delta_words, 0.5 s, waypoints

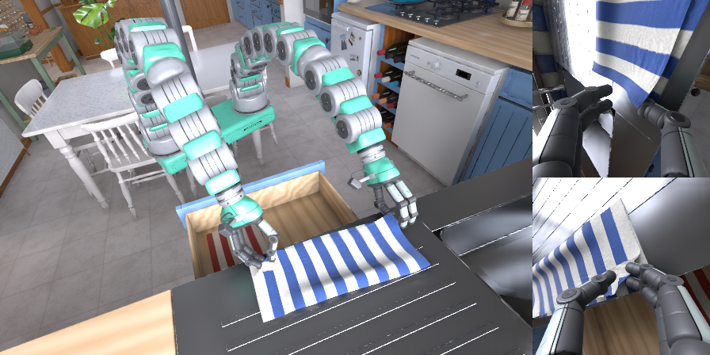R -76 549 371, 34 84 -43, -91 40 6, 13, tips 0 -16 145, 12 14 146, -12 14 147. L 237 543 442, 29 71 -64, -29 71 65, 23, tips 0 21 145, 12 -20 146, -12 -20 146. Camera 1495, -8 65 76, 99 13 0

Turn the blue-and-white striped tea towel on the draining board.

R left 33 up 1 tipnear 4 ccw 10 tipleft 7 open 1t500500500i500500500m500501500 L right 26 up 2 away 7 tipnear 1 close 1t500500500i500500500m500500500
